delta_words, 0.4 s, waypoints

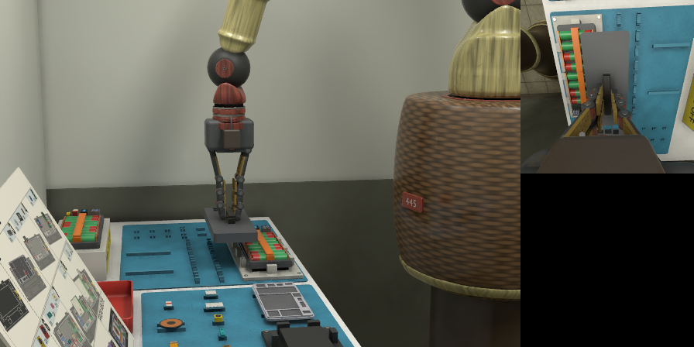R -60 350 1483, 0 100 -1, -99 0 -16, 13. Base. Camera 1270, 0 18 98, 100 0 0

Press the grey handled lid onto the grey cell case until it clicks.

R right 64 down 3 near 19 tipright 1 close 4 B500500500
